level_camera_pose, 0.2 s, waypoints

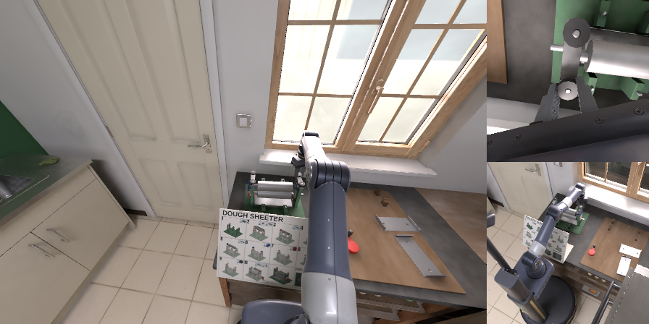R 304 597 656, 0 100 0, -94 0 -35, 27. Base. Camera 798, 0 61 79, 100 0 0
R576649414500600500406500465027 B500500500

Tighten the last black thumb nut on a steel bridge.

R576649414500600500406500466042
